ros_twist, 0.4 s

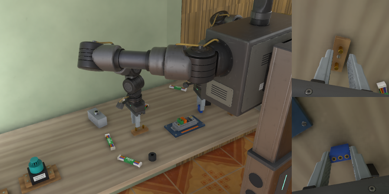R 368 -90 33, 0 0 -100, 93 -38 0, 33. L 422 287 63, -1 0 -100, 99 -11 -1, 26. Base. Camera -515 884 858, 70 -50 -51, -59 -81 -3

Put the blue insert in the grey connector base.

right_twist: {linear: {x: -0.003, y: 0.009, z: 0.027}, angular: {x: 0.00, y: 0.00, z: 0.00}}
right_gripper: {position: 0.000}
left_twist: {linear: {x: 0.000, y: 0.000, z: 0.000}, angular: {x: 0.00, y: 0.00, z: 0.00}}
left_gripper: {position: 0.026}
cmd_vel: {linear: {x: 0.000, y: 0.000}, angular: {z: 0.000}}
